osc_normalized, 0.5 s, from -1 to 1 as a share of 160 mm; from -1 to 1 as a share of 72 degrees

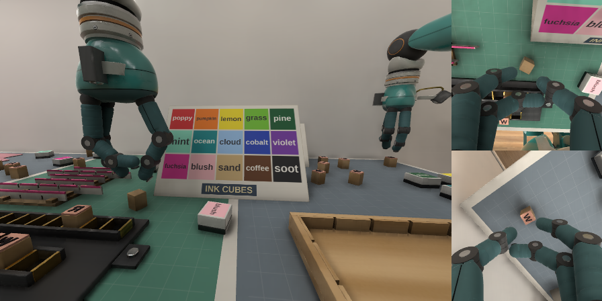R 654 -385 59, 0 1 -100, -88 48 1, 7, tips 0 -21 145, 12 20 147, -12 -13 126. L 381 154 61, 0 0 -100, 1 -100 0, 7, tips 0 21 146, 12 -20 147, -12 13 126. Base. Camera 183 8 126, 98 9 -19, 9 -100 0

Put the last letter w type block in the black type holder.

[-0.018, -0.013, -0.135, -0.007, -0.001, 0.000, 0.88, 0.000, 0.000, 0.000, 0.000, 0.000, 0.000, 0.000, 0.000, 0.000, 0.016, -0.001, -0.141, 0.000, 0.000, 0.000, 0.89, 0.000, 0.000, 0.000, 0.000, 0.000, 0.000, 0.000, 0.000, 0.000, 0.000, 0.000, 0.000]
